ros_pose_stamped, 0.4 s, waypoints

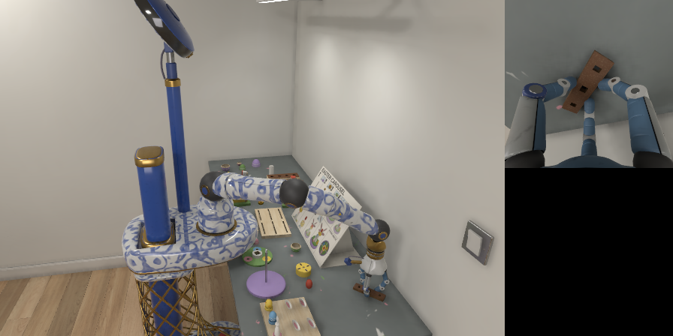R 582 -288 15, 0 1 -100, 74 67 1, 36, tips 0 -30 146, 20 13 146, -20 13 146. Base. Camera -54 -1261 953, 19 90 -39, 98 -20 -1
pose: {position: {x: 0.5819, y: -0.2876, z: 0.0147}, orientation: {x: 0.406, y: 0.914, z: 0.003, w: 0.001}}
gripper: {position: 0.0356}
thumb: {thumb_x: 0.0000, thumb_y: -0.0297, thumb_z: 0.1465}
index: {index_x: 0.0202, index_y: 0.0128, index_z: 0.1459}
middle: {middle_x: -0.0201, middle_y: 0.0128, middle_z: 0.1457}
base: {forward: 0.0000, left: 0.0000, turn_left: 0.000}

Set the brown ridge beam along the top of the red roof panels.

pose: {position: {x: 0.5804, y: -0.2874, z: 0.0733}, orientation: {x: 0.404, y: 0.915, z: 0.003, w: 0.004}}
gripper: {position: 0.0209}
thumb: {thumb_x: 0.0000, thumb_y: -0.0240, thumb_z: 0.1446}
index: {index_x: 0.0185, index_y: 0.0092, index_z: 0.1450}
middle: {middle_x: -0.0201, middle_y: 0.0087, middle_z: 0.1456}
base: {forward: -0.0001, left: 0.0001, turn_left: 0.000}
